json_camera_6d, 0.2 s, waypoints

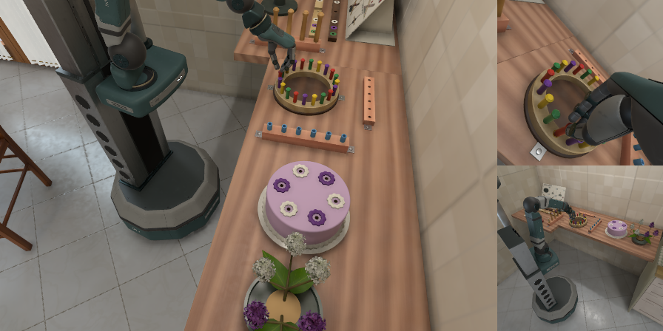R 99 -311 951, 3 61 79, 99 9 -11, 2, tips 15 38 125, 21 56 126, 4 54 126. Base. Camera 1537, 0 -60 -80
{"arm": {"position": [0.099, -0.311, 0.951], "rotation": [0.133, -0.786, 0.604, 0.991, 0.085, -0.106], "gripper": 0.002, "thumb": [0.015, 0.038, 0.125], "index": [0.021, 0.056, 0.126], "middle": [0.004, 0.054, 0.126]}, "base": [0.000, 0.000, 0.000]}

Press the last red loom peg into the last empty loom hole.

{"arm": {"position": [0.099, -0.310, 0.951], "rotation": [0.154, -0.791, 0.591, 0.988, 0.119, -0.098], "gripper": 0.000, "thumb": [0.015, 0.041, 0.125], "index": [0.021, 0.052, 0.126], "middle": [0.004, 0.051, 0.126]}, "base": [0.000, 0.000, 0.000]}
